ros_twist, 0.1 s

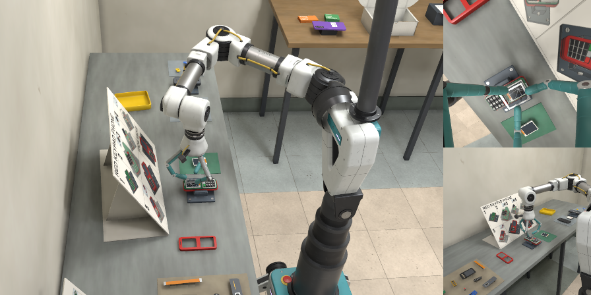R 469 -116 37, 0 0 -100, 46 -89 0, 38, tips 0 -25 167, 20 12 166, -23 14 167. Camera 666 1150 1266, -17 -75 -64, -98 16 7

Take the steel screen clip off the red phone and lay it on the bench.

twist: {linear: {x: 0.008, y: 0.124, z: -0.010}, angular: {x: 0.09, y: -0.03, z: 0.00}}
gripper: {position: 0.023}
thumb: {thumb_x: 0.000, thumb_y: 0.000, thumb_z: 0.000}
index: {index_x: 0.000, index_y: 0.000, index_z: 0.000}
middle: {middle_x: 0.000, middle_y: 0.000, middle_z: 0.000}
